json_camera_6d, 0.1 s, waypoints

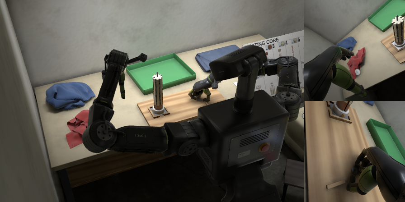R 251 -2 1879, 4 79 61, -95 -16 28, 18, tips 17 24 107, 17 70 108, 6 43 74, -10 40 66, -21 39 59. L -136 -54 1463, 4 79 62, 37 56 -74, 96, tips 15 12 123, 21 -106 124, 4 -106 125, -13 -107 122, -28 -104 102. Base. Camera 1180, -4 -79 -62
{"right": {"position": [0.251, -0.002, 1.879], "rotation": [-0.320, 0.588, -0.743, -0.947, -0.163, 0.279], "gripper": 0.018, "thumb": [0.017, 0.024, 0.107], "index": [0.017, 0.070, 0.108], "middle": [0.006, 0.043, 0.074], "ring": [-0.010, 0.040, 0.066], "little": [-0.021, 0.039, 0.059]}, "left": {"position": [-0.136, -0.054, 1.463], "rotation": [0.929, -0.260, 0.265, 0.368, 0.560, -0.742], "gripper": 0.096, "thumb": [0.015, 0.012, 0.123], "index": [0.021, -0.106, 0.124], "middle": [0.004, -0.106, 0.125], "ring": [-0.013, -0.107, 0.122], "little": [-0.028, -0.104, 0.102]}, "base": [0.000, 0.000, 0.000]}

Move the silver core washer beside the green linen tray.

{"right": {"position": [0.251, -0.002, 1.879], "rotation": [-0.320, 0.588, -0.743, -0.947, -0.162, 0.279], "gripper": 0.017, "thumb": [0.017, 0.026, 0.107], "index": [0.017, 0.068, 0.108], "middle": [0.006, 0.043, 0.074], "ring": [-0.010, 0.040, 0.065], "little": [-0.021, 0.039, 0.059]}, "left": {"position": [-0.136, -0.053, 1.463], "rotation": [0.929, -0.259, 0.266, 0.369, 0.560, -0.742], "gripper": 0.096, "thumb": [0.015, 0.012, 0.123], "index": [0.021, -0.106, 0.124], "middle": [0.004, -0.106, 0.125], "ring": [-0.013, -0.107, 0.122], "little": [-0.028, -0.104, 0.102]}, "base": [0.000, 0.001, 0.000]}
